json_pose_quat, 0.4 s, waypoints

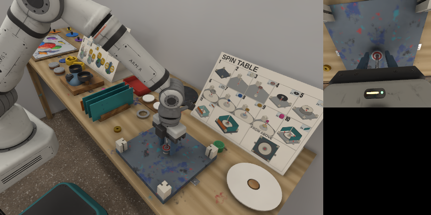R 357 -473 897, -1 1 -100, -22 -98 0, 47. Base. Camera -61 -725 1443, 66 44 -61, 58 -81 4
{"arm": {"position": [0.357, -0.473, 0.897], "rotation": [0.003, -0.994, 0.110, 0.003], "gripper": 0.047}, "base": [0.000, 0.000, 0.000]}

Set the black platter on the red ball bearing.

{"arm": {"position": [0.357, -0.473, 0.905], "rotation": [0.004, -0.994, 0.110, 0.002]}}
